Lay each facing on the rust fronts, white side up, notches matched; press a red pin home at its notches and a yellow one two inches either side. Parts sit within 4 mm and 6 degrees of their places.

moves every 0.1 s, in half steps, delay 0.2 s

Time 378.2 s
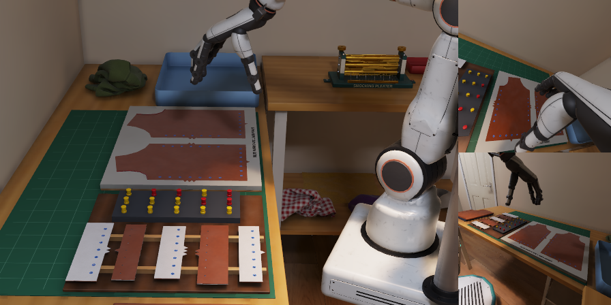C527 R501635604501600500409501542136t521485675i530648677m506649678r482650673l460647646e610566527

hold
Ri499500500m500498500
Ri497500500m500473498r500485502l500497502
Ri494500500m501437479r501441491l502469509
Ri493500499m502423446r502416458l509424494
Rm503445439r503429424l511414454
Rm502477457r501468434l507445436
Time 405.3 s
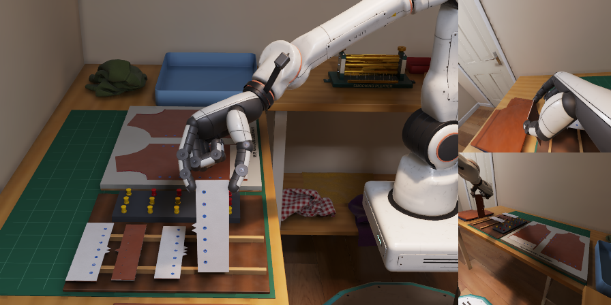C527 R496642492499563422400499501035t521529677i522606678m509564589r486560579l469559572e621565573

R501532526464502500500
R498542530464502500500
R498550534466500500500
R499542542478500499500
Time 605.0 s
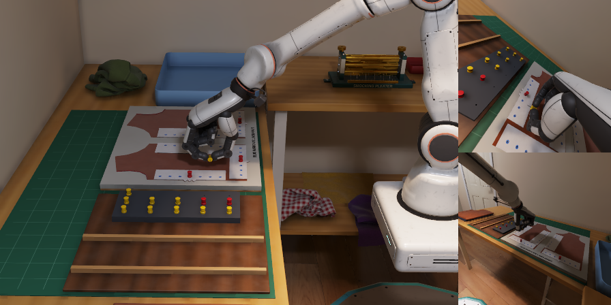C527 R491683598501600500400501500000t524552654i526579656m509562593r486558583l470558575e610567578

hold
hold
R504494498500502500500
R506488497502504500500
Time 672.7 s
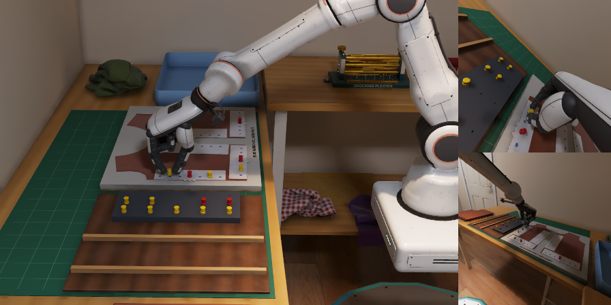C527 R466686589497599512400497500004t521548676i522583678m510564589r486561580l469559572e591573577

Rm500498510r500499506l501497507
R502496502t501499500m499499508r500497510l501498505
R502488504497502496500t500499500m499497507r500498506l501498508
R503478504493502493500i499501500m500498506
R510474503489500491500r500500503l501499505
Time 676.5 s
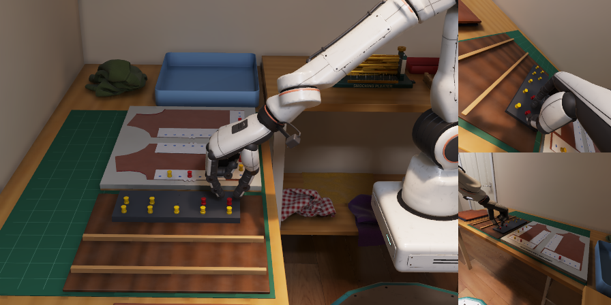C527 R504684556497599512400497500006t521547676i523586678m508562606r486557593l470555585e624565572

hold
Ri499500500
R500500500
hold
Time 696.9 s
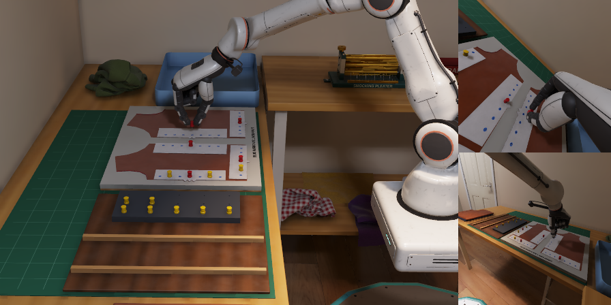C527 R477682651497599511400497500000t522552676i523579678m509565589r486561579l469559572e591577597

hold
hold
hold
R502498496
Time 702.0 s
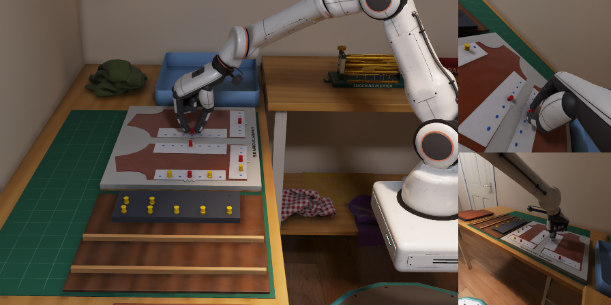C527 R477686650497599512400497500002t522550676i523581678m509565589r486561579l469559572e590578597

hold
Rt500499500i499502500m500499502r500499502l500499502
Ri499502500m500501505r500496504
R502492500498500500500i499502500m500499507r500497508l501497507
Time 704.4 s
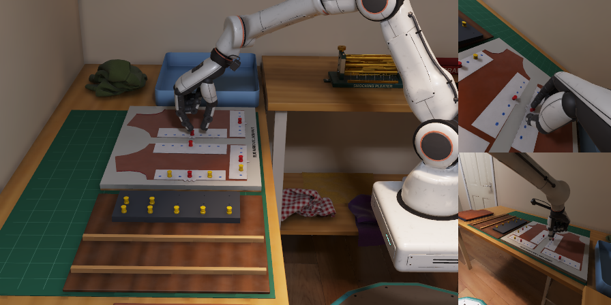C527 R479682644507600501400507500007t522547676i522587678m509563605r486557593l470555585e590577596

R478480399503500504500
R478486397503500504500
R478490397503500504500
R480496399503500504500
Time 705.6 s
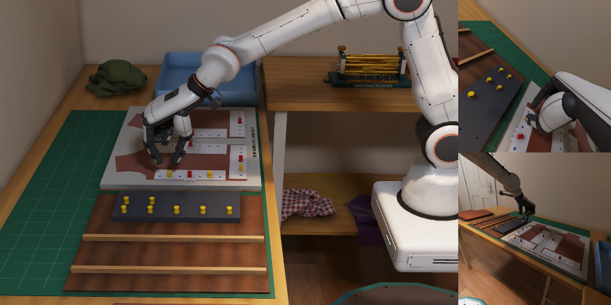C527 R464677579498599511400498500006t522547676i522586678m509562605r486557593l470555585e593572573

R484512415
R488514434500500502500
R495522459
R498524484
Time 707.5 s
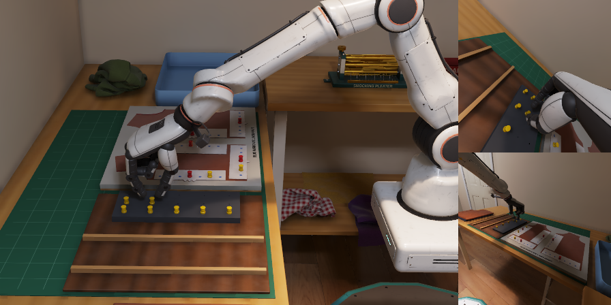C527 R459684556496599513400496500006t522547676i522586678m509562605r486557593l470555585e586576567

R502508500
hold
hold
hold
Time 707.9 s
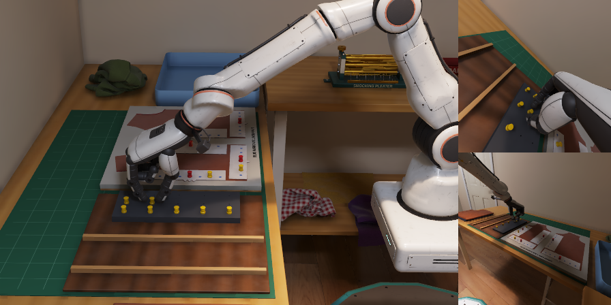C527 R459687556496599513400496500006t522547676i522586678m509562605r486557593l470555585e585576567

Rt500504500i501495500
hold
Ri501495500
Rt499503500i500495500
Rt500502500i500497499
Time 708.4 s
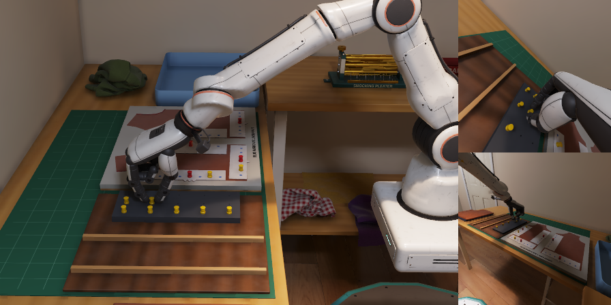C527 R459687556496599513400496500000t522550676i523582678m509562605r486557593l470555585e585576567

Rt501509497i501490496m500500497r500500497l500501497
Rt502517494i503484493m500499495r500500496l501500496
Rt502519493i503482493r500500496l501501496
R502490502t502519494m500500495r500500496l501501496
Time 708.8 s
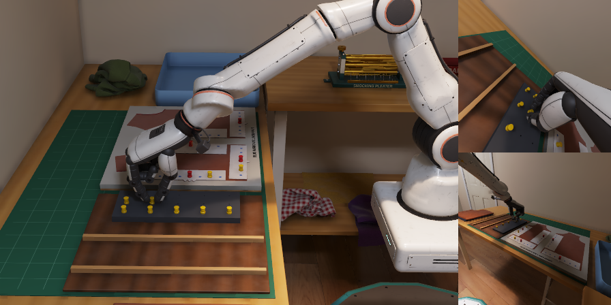C527 R459687556496599513400496500000t521551676i523579677m509562603r486557591l470556582e585576567

R502474502t502518494m500500495r500500496l501501496
R505458509r499501496
R511448524m500500496r499501496l500501497
R520448549m500500496r499501496l500501497
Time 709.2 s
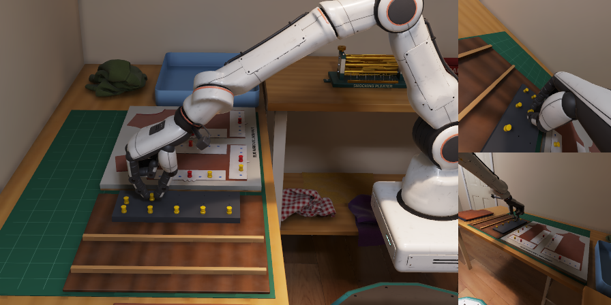C527 R459682557496599513400496500000t521552676i523579677m509561597r486557586l471557578e588575567

R531460576
R537474591m500500496r500501497l500501497
R538484597
R540490600m500501497r500502498l500501498
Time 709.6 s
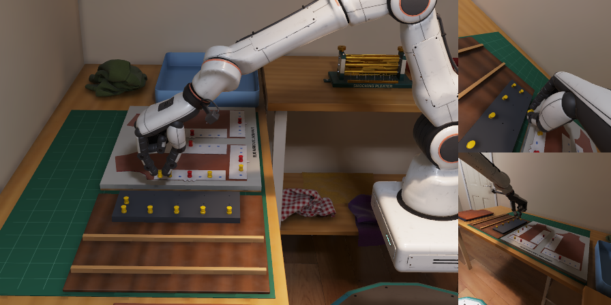C527 R465673572496599513400496500000t521552676i523579677m509562593r486558582l470558574e596571572

R540496598
R540498600m500502498r499502499
R542500600
R540498598
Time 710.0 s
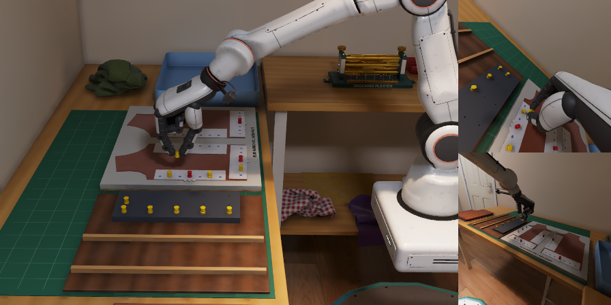C527 R474672593496599512400496500000t521552676i523579677m509563590r486560580l469559573e603569577

R540498600
R542498600
R542500600
R540500600
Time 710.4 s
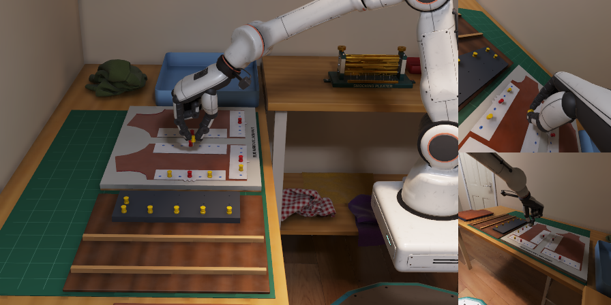C527 R483672614496599512400496500000t521552676i523579677m509564589r485560580l469559573e607568580

R540500598
R540498600
R540498598
R540500598
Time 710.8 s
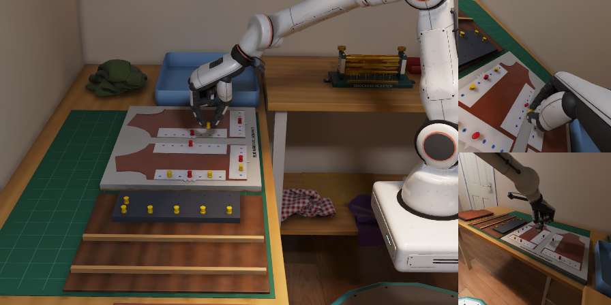C527 R491672636496599512400496500000t521552676i523579677m509564589r485560580l469559573e608568585

R540500598
R542500598
R541500596
R540504598
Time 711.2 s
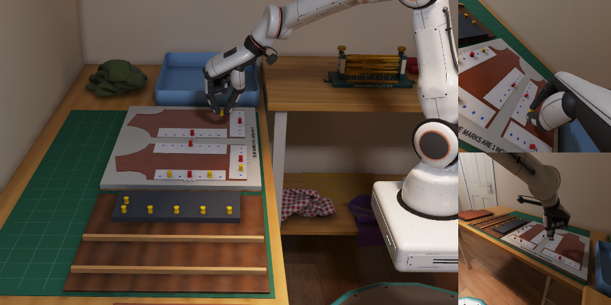C527 R500672658496599512400496500000t521552676i523579677m509564589r485560580l469559573e607570592

R539510595
R534518585
R530526568
R521530545
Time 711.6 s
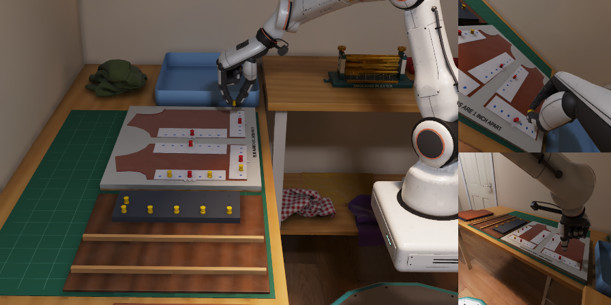C527 R509675678496599511400496500000t521552676i523579677m509564589r485560580l469559573e605573602

R510532519
R502524502
R500510498
hold
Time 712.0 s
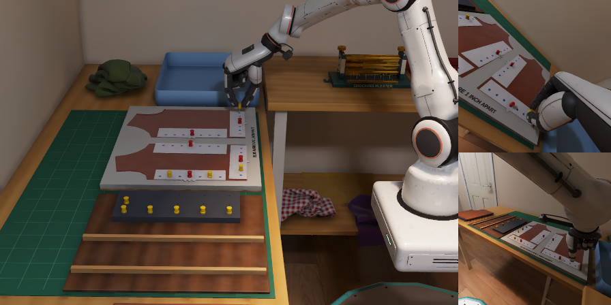C527 R511682685496599511400496500000t521552676i523579677m509564589r485560580l469559573e603576607

hold
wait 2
R500498496
R501498494
hold
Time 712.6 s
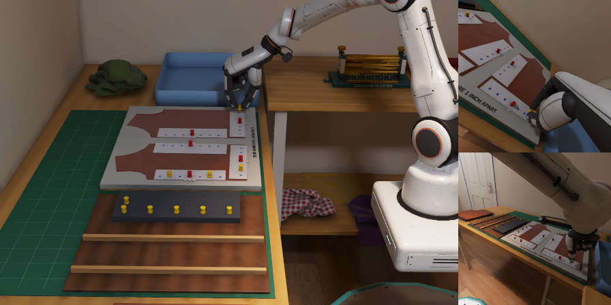C527 R511682685496599512400496500000t521552676i523579677m509564589r485560580l469559573e603576607

hold
hold
R502502500500498500500
R502504500
R502506500
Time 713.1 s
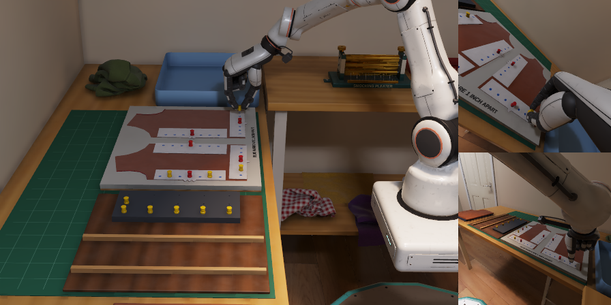C527 R511682684496599512400496500000t521552676i523579677m509564589r485560580l469559573e603576607

hold
R500502498
hold
hold
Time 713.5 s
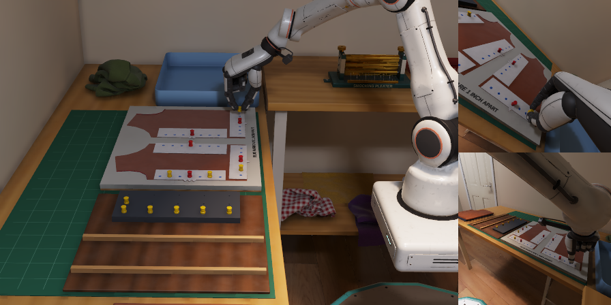C527 R511683684496599512400496499000t521552676i523579677m509564589r485560580l469559573e603576607

Rt503519494i503483494
hold
R502498500
hold
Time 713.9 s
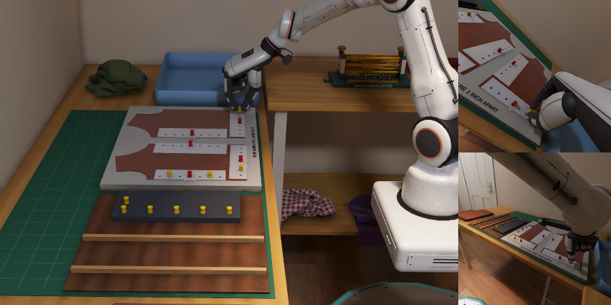C527 R511683684496599512400496499000t522552676i523580678m509564589r485560580l469559573e602576607

R502498498
hold
R502498498
hold
hold
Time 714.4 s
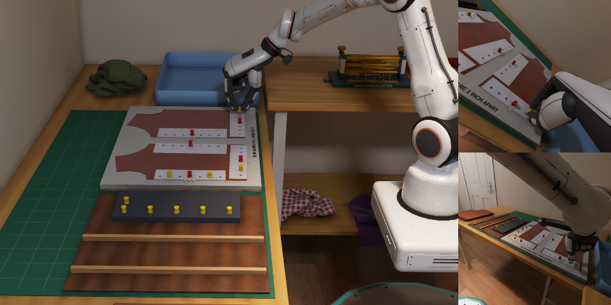C527 R511683684496599512400496499000t522553676i523580678m509564589r485560580l469559573e603576607

hold
R502500498
R502502498
hold
R500500500
R500500500
R500502498
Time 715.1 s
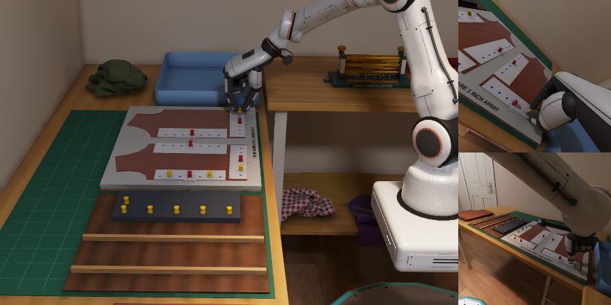C527 R511684684496599512400496499000t522553676i523580678m509564589r485560580l469559573e602576607

hold
R502500498
hold
hold
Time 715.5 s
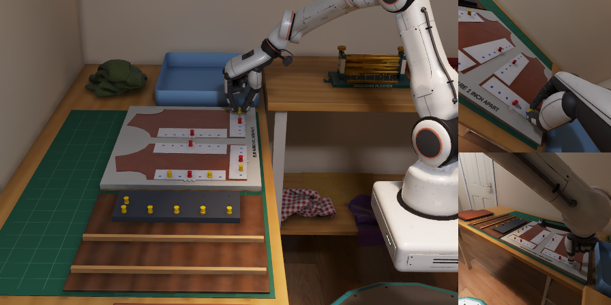C527 R511684684496599512400496499000t522553676i523580678m509564589r485560580l469559573e602576608

hold
R500502498
R500504498
R500506498
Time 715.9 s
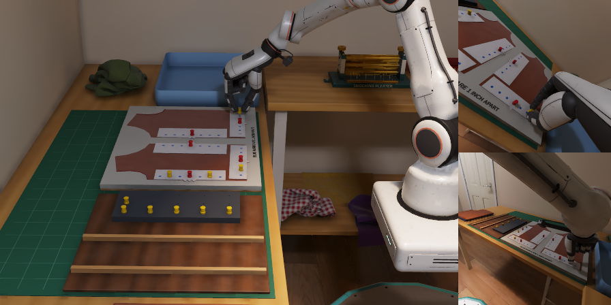C527 R511685684496599512400496499000t522553676i523580678m509564589r485560580l469559573e602576608

R500508498
R500508498
hold
hold
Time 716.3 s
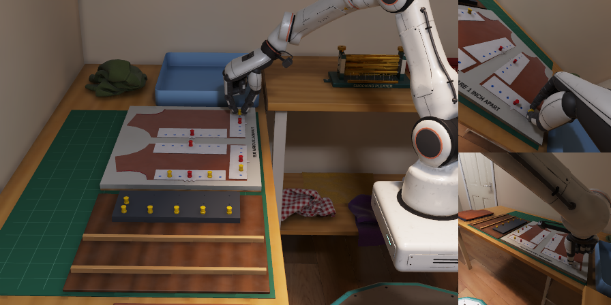C527 R511686684496599512400496499000t522553676i523580678m509564589r485560580l469559573e602577608

R500498498
hold
hold
hold
hold
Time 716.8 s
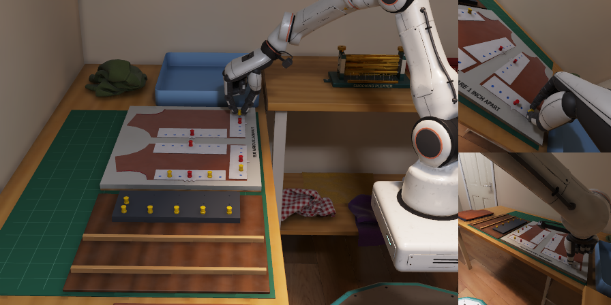C527 R511686684496599512400497499000t522553676i523580678m509564589r485560580l469559573e602577608

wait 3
Rt502512496i502487496
Rt501504499i501496499
Rt500499500i500501500r501500500l499500500
Rt500499500i500501500
Rt500498500i500502500
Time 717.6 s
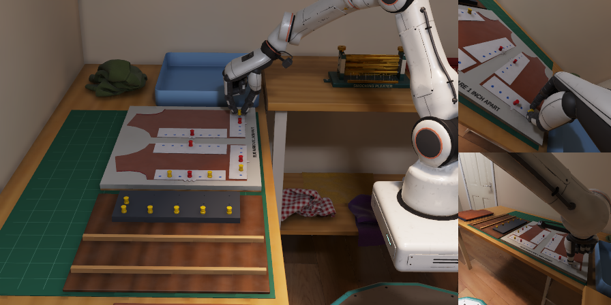C527 R511686684496599512400496499000t522551676i523581678m509564589r486560580l468559572e602577608

Rt500498500i499502500
Rt500497500i499503500r499500500l501500500
Rt500498500
Rt500499500m500500503r499499502l502499503
Ri500502500m500498509r500496505l501499504
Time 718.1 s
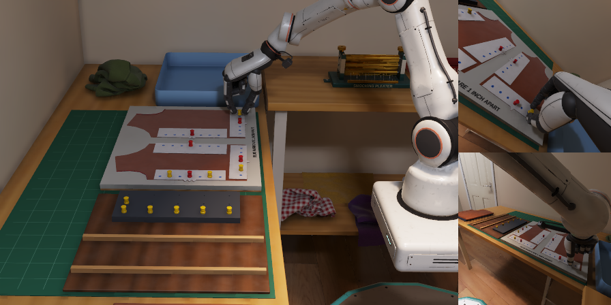C527 R511686684496599512400496499005t521548676i522584678m509564589r486560580l468559572e602577608

R502496498m500499506r500498508l501497507
R500488500497500496500t500499501m500499509r500499505l500499504
R502480502491502491500m500499508r500500503
R509478505489502491500t500499500r500500503l501500502
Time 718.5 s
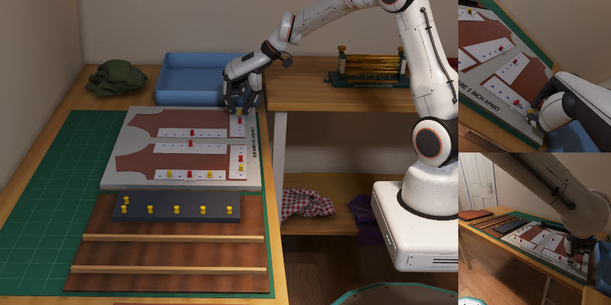C527 R511685684498599511400498499006t521548676i523586678m509563597r486557587l469557579e602577608

R517480506489502491500m499500503
R520488504489500489500m499500502r500500503l501500502
R516498504489500491500r500500503l500500502
R510508501r500500503l500500502
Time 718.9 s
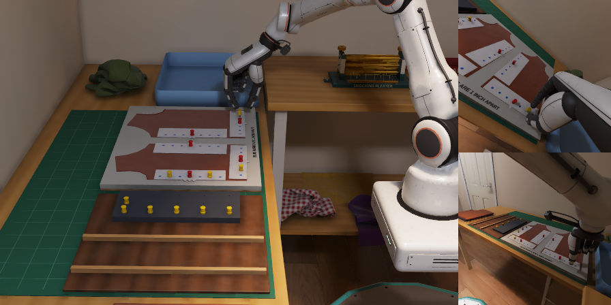C527 R514681685505600502400505500006t521547676i523586678m509562604r486557590l469557581e601578611

R504514498498500498500r500500503l500500502
R502522498l501499502
R502528498i499501500
R504524497
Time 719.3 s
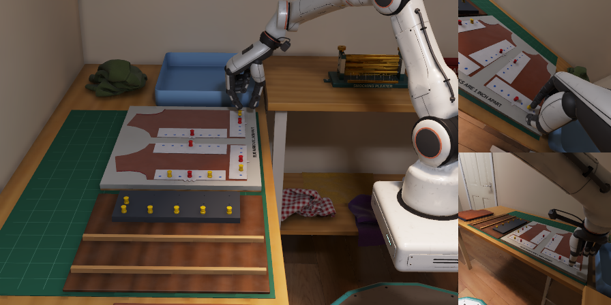C527 R515683685507600500400507500005t521547676i523585678m508561605r486557594l469556584e600580612

Ri499503501
Ri499503501
Ri499504501
R504516497
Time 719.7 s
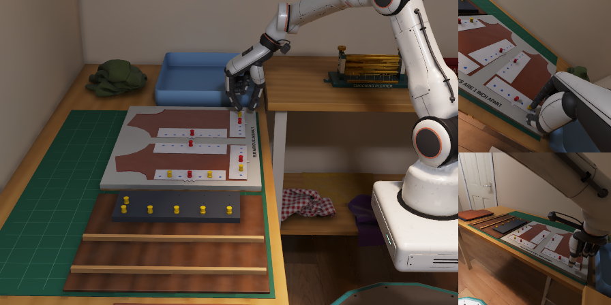C527 R515683685506600500400506500005t521547676i522584677m509561605r486557594l470556584e600580613

R499508488
R491496475i499504501
R478484453500500498500
R466474435502500500500i500502501
R458470418504500502500i501500500
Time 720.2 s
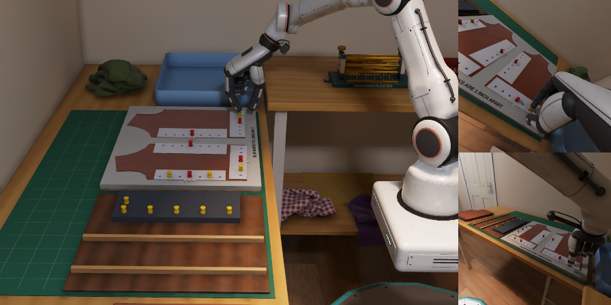C527 R514683682507600499400507500006t521547676i522587678m509562605r486557594l470556584e600578610

R453474408503500504500i501499500
R449480403503500504500
R449488405503500504500
R449494405
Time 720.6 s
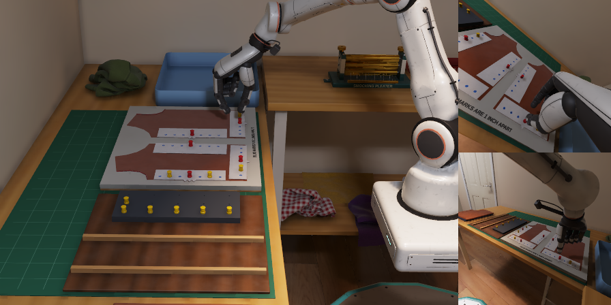C527 R504678664505600502400505501006t521547676i523586678m508562605r486557594l470556584e601573599

R451496405502500504500
R451498403502498504500
R453498408502498504500i499500500
R453498408502500502500
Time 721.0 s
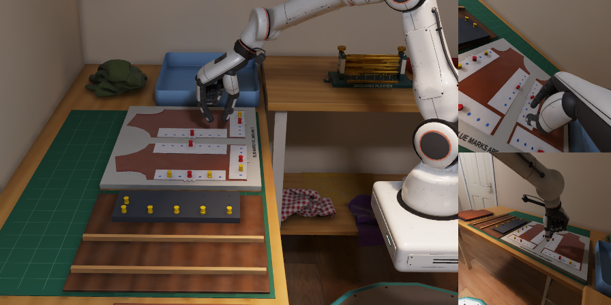C527 R492677644503600504400503501006t521547676i523586678m508562605r486557594l470556584e601571591

R451498405503500504500
R451498405
R453498406502500504500
R451498405502500504500
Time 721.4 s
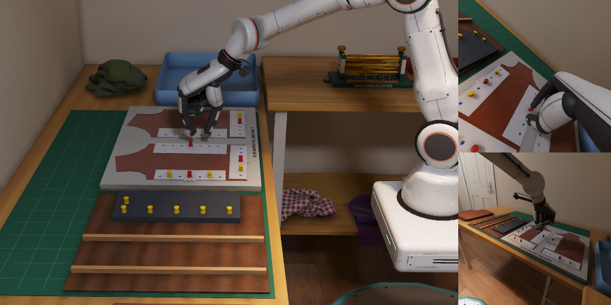C527 R481677623502600507400502500006t521547676i522586678m508562605r486557594l470556584e599571585

R451498407502500504500
R451498405502500504500
R453498406502498502500
R453498406502498504500
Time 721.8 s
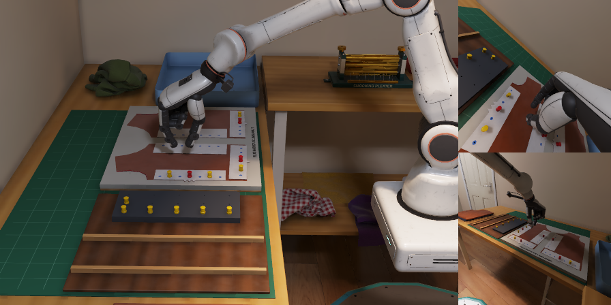C527 R470677603500600509400500501006t521547676i522586678m508562605r486557594l470556584e595572580

R453498408502500504500
R451500405502500504500
R453500408502500504500
R453502406502500504500
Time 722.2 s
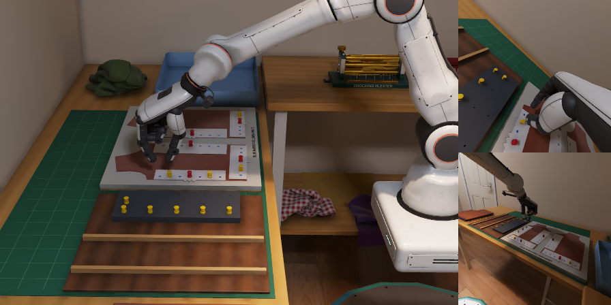C527 R458677583498599511400498500006t521547676i522586678m508562605r486557594l470556584e587575574

R454506412
R459512422
R469516442
R482520466i501500500
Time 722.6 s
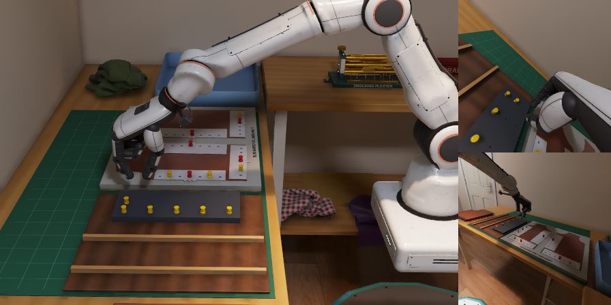C527 R447678563497599513400497500006t521547676i522586678m508562605r486557594l470556584e578581568

R494522487
R500516498
hold
Ri499500500
